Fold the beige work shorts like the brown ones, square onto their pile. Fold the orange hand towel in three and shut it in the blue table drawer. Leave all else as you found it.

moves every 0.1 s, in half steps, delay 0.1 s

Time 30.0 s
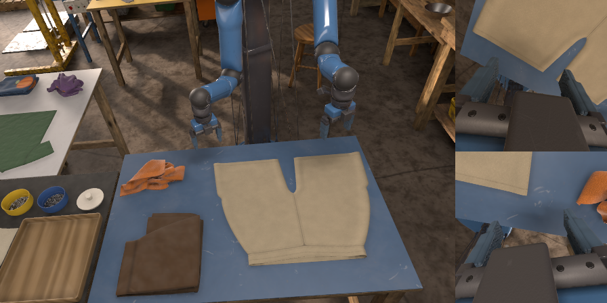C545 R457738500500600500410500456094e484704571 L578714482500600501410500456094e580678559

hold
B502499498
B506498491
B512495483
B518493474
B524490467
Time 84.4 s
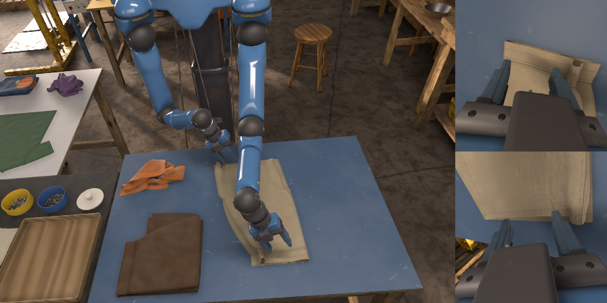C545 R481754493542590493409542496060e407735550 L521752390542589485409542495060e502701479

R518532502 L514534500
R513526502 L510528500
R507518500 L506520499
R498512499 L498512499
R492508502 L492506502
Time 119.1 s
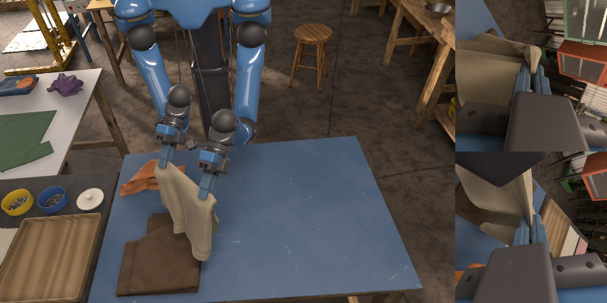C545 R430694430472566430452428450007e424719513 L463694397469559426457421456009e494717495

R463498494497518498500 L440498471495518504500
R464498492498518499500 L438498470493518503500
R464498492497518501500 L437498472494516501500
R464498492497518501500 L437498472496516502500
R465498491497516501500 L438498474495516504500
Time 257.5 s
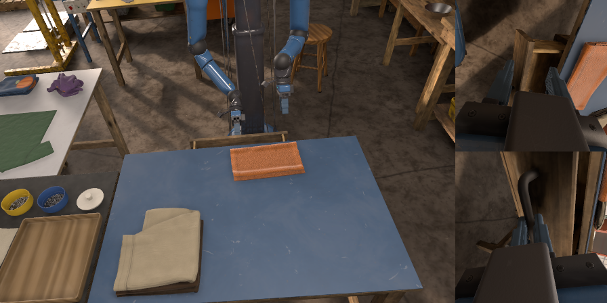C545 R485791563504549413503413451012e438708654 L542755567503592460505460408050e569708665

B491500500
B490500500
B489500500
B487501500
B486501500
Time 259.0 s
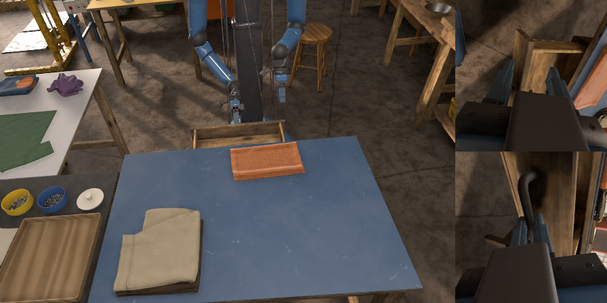C545 R484791585504549413503413451012e437708675 L541755589503592460505460408050e568708686

B485500500
B486500500
R499504509 B487500499
B488501499
B489500500
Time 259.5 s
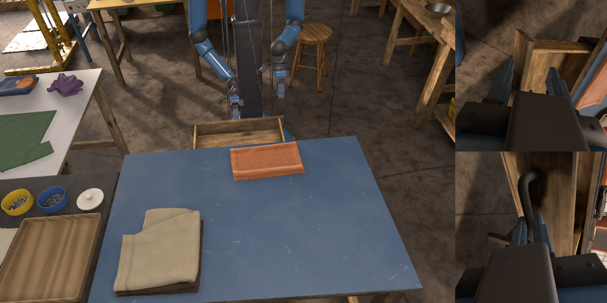C545 R484791593504549413503413451012e437708683 L540755597503592460505460408050e568708694

B490500500
B492500500
B493500500
B494500500
B496500500
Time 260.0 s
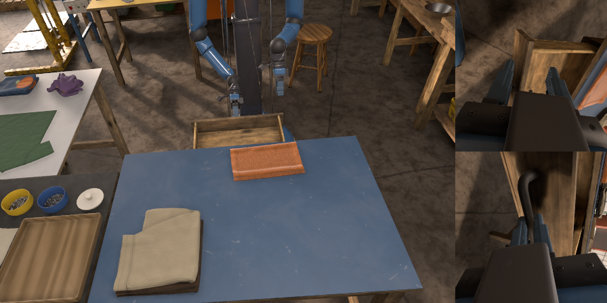C545 R483791598504549413503413451012e437708689 L540755602503592460505460408050e568708699

B498500500
hold
hold
hold
R500500500500500500500
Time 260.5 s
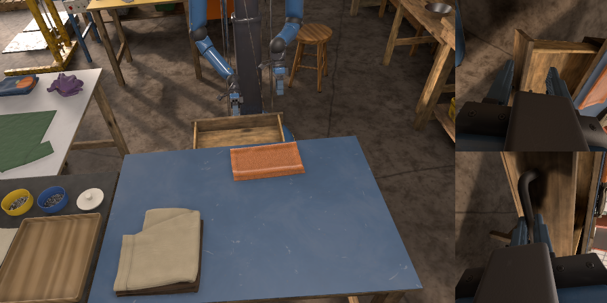C545 R483791600504549413503413451012e437708690 L540755603503592460504460408050e568708700

hold
hold
hold
R500500500500500500510
R500500500500500500505
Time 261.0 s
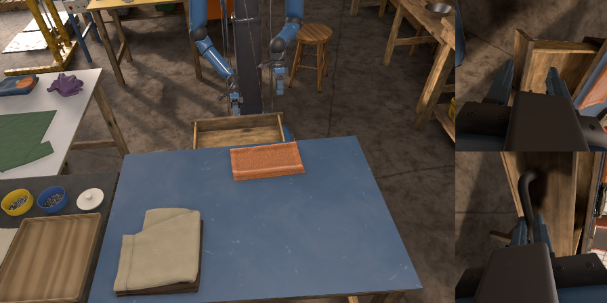C545 R483791600504549413503413451012e437708690 L540755603503592460504460408050e568708700

hold
hold
R500498500500500500512
hold
hold
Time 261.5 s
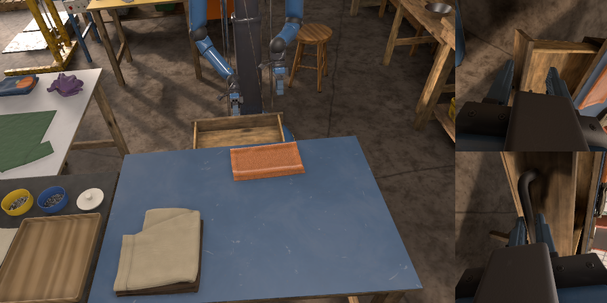C545 R483791600504549413503413451017e437708690 L540755603503592460504460408050e568708700

hold
hold
hold
R501498503503500499503
R498494513507500500500
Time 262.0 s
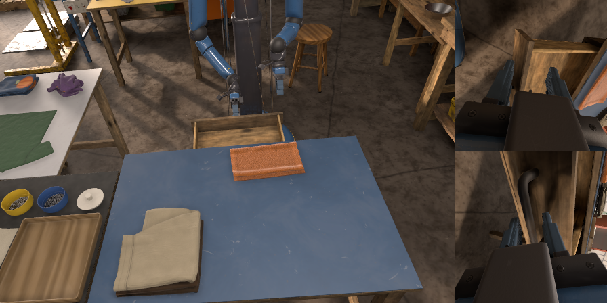C545 R483791600504549413503413451037e437708690 L540755603503592460504460408050e568708700

R499488523512500501503
R499482530514500500500
R499474530517500500505
R497466522523500501500
R497458515529500500505
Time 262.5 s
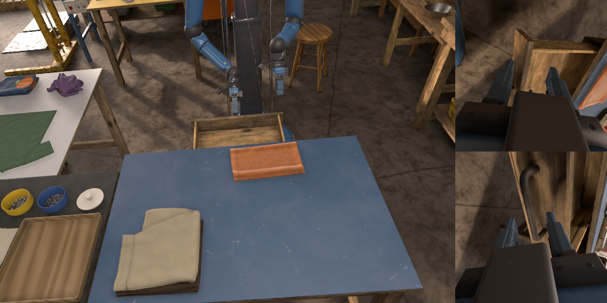C545 R483785607504563422503422437045e429705696 L540755603503592460504460408050e568708700

R498450511530500501500
R500444507532500503504
R501442498530500501500
R501442491526498501503
R502442482525498502500
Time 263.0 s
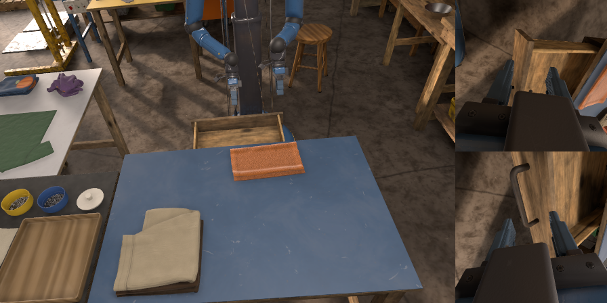C545 R482769608503582443504443418057e432704702 L540755603503592460505460408050e568708700

R501440474525500502503
R499436466526500501500
R499442466522500500500
R502468479512500501500
R502492494
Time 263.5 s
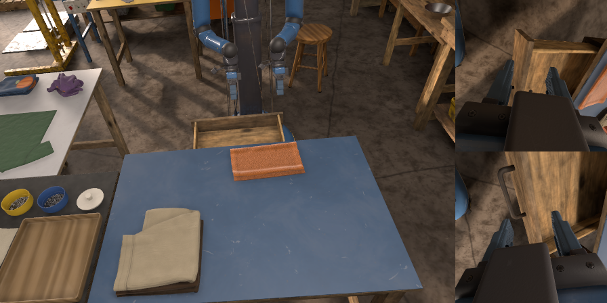C545 R483755600503591460505459409060e442708695 L540755603503592460505460408050e568708700

hold
hold
hold
B504500500
B511499500
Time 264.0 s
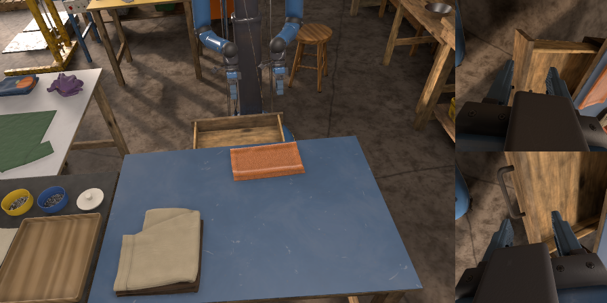C545 R483755600502592460505460409060e443708693 L540755603503592460504460408050e568708700

R499500497 B518498500
B524497500
B530497500
B534496500
B537496500
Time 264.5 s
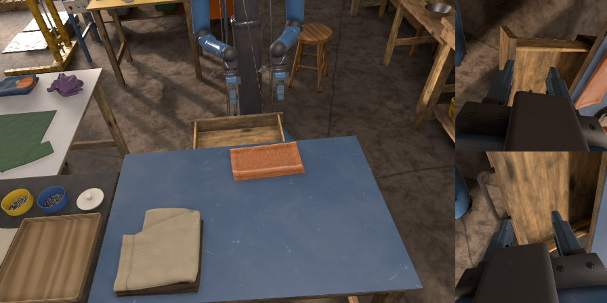C545 R482755588502592460505460408060e442708683 L539755591503592460504460408050e567708690

B538496500
B539496500
B540496500
B539496500
B536496500
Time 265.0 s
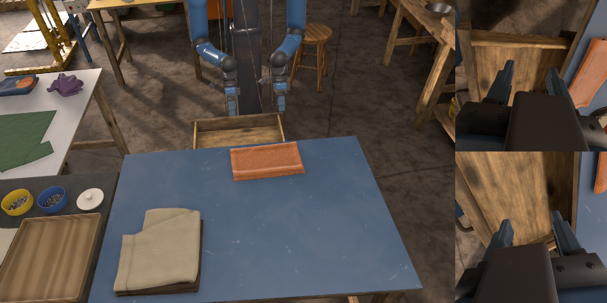C545 R481755566502592460505460408060e441708661 L538755569503592460504460408050e566708668

B533497500
B528497500
B523498500
B517498500
B511499500
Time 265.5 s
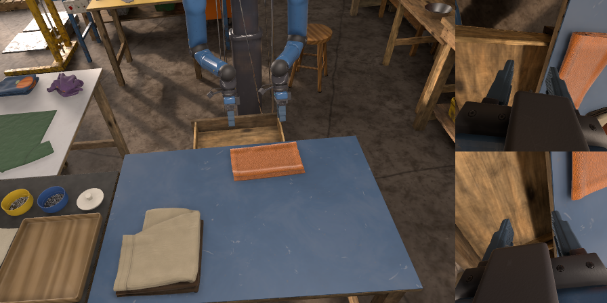C545 R480755549502592460505460408060e441708644 L538755552503592461504460408050e565708651

hold
hold
hold
R513492470507500500500 L511492473507500500503
R526486433513500502500 L522486440513500502506
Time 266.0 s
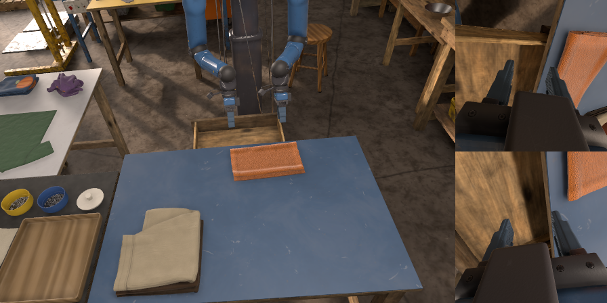C545 R481754546502592462505462408060e443709638 L538754549503592462504462408050e563709646

R530488417516500501500 L524488422516500501500
R526492419516500501500 L522494421516500501509
R520494421516500501500 L516494426516500501500
R513494427516500501500 L513494431516500501500
R509496426514500500500 L508496428514500500500
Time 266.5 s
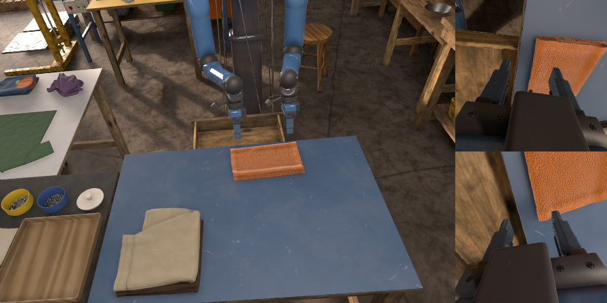C545 R487752524501597477505477403060e456710610 L544752528501597477505477403060e556710619

R506500420514500500500 L505502421514500500500
R505506414514500500500 L504506416514500500500
R504510416514500500500 L505510414514500500500
R503512427514500500500 L503512425514500500500
R503512442513500502500 L502512441513500502500
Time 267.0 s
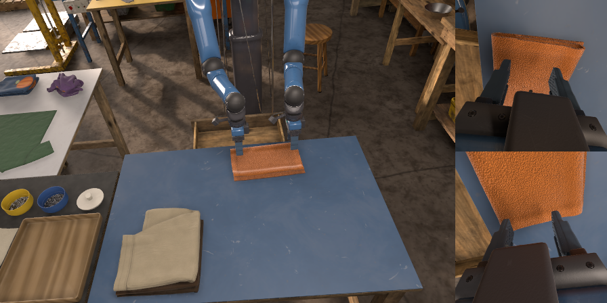C545 R488754503501599490505490401060e462703588 L545754508501599490505490401060e554704596

R500516457511500502500 L502516458511500502500
R501520470507500500500 L503520471507500500500
R502524479506500499500 L502524479506500499500
R500526486504500501500 L501526484504500501500
R500526493 L500528490
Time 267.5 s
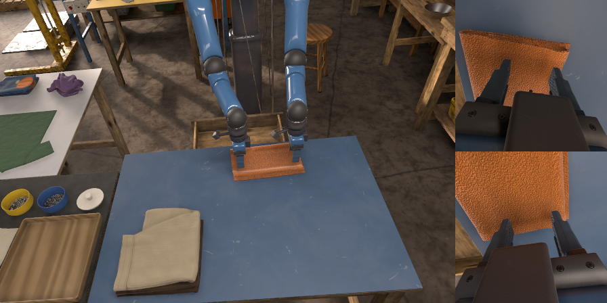C545 R489760493500600499505499400060e466691569 L545760497500600499505499400060e553694577

R501526496 L499526497
R500524500500500500500 L500522500500500500500
R500520500 L499520502
R500512500 L499512502
hold
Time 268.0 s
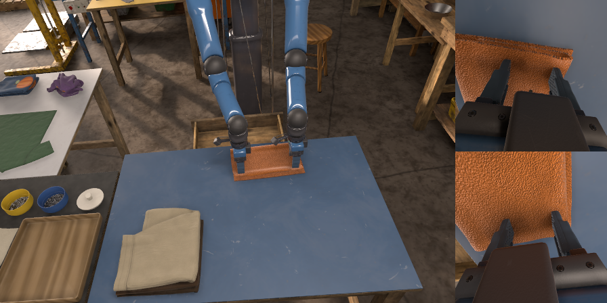C545 R489766492500600500505500400060e467689567 L545766497500600500505500400060e553693575

L500500500
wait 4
R500500500
hold
hold
hold
R500502500 L500502500
R500506500 L500504500
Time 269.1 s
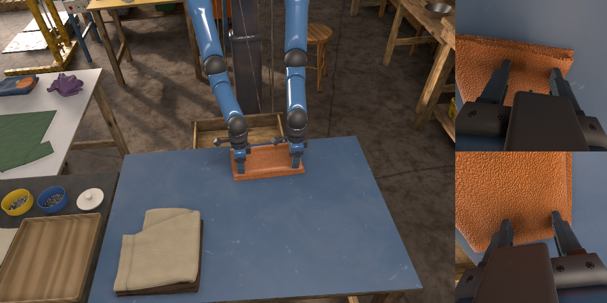C545 R489767492500600499505499400060e467689567 L545767497500600500505500400060e553693575

R500508500 L500504500
R500508500 L500504500
R500506500 L500504500
R500506500 L500504500
L500504500
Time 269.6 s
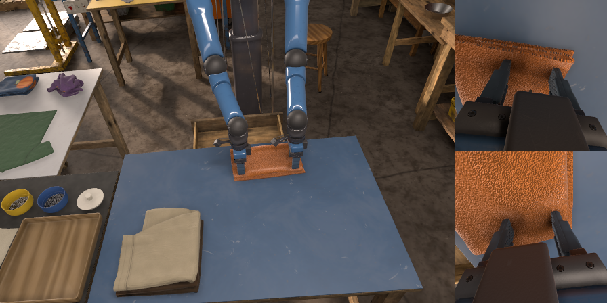C545 R489768492500600499505499400060e467688566 L545768497500600500505500400060e553692575

R500506500500500500493 L500504500500500500493
L500506500
R500506500
R500508500500500500504
R500508500500500500506 L500506500
R500506500
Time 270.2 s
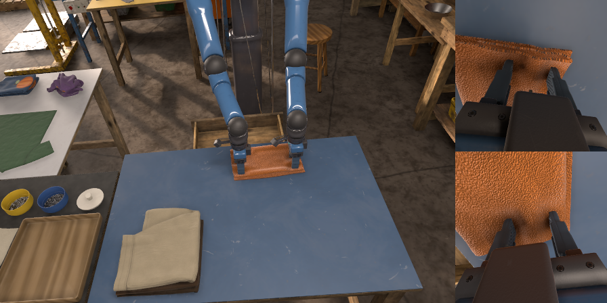C545 R489768492500600499505499400053e467688566 L545768497500600499505500400053e553692575

hold
L500506500
R500508500503500499504 L500506500501500498492
L500506500
R499508502500500500500
R499508502500500500497
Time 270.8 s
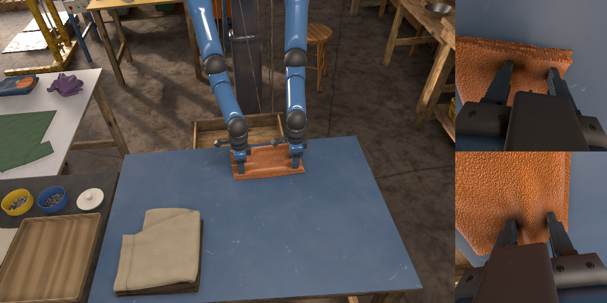C545 R489768492500600500505500400047e467688565 L545768497500600500505500400053e552692575

hold
L502508501
R500508500500500500495 L502508501500500500493
L500506500
R499508502500500500492 L500506500502500501492
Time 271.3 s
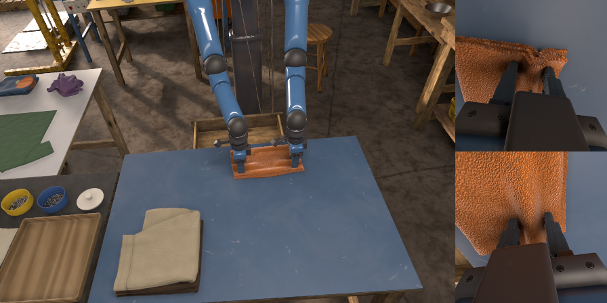C545 R489768492500600499505499400040e467688566 L545768497500600499505499400039e552692575

hold
hold
L502508501
R499508502502500501492 L502508501500500500493
hold
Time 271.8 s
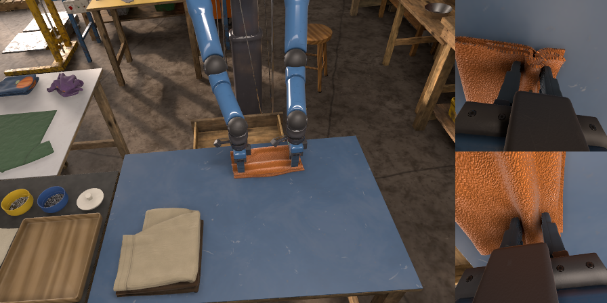C545 R489768492500600499505499400026e467688566 L545768497500600500505500400027e552692575

R500508500500500500492 L500506500500500500491
hold
R499508502503500499490 L500508500501500498490
R499508502503500499490 L502508501501500498490
R499508502500500500492 L503508499502500501493
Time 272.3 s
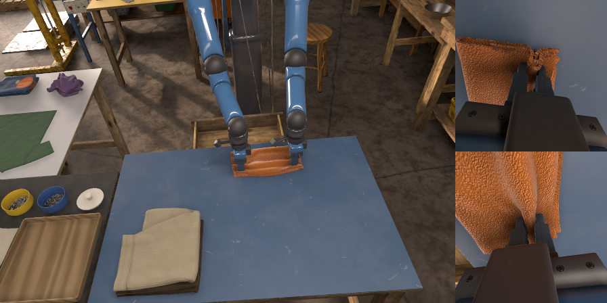C545 R489768492500600500505500400016e467688566 L545768497500600499505499400015e552692575

R499508502500500500492 L503506499502498501493
R499508502502500501492 L502506501500498500493
L500508500
R499508502500500500493
R499508502500500500493
